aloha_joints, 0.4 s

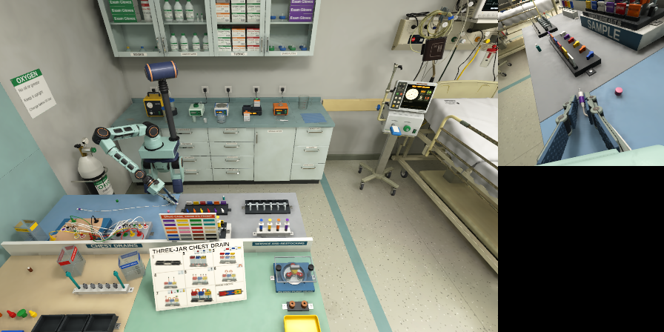R joints 41 71 54 118 45 0 47, 506 240 873, 26 73 -64, 94 -33 0, 18. Torso joints 400. Base. Camera 1728 746 2056, -81 1 -59, 1 100 0
[0.709, 1.234, 0.946, 2.060, 0.789, 0.006, 0.815, 0.13, 0.400, 0.000, 0.000, 0.000]

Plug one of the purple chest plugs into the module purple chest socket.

[0.707, 1.245, 0.948, 2.060, 0.788, -0.015, 0.814, 0.00, 0.400, 0.000, 0.000, 0.000]
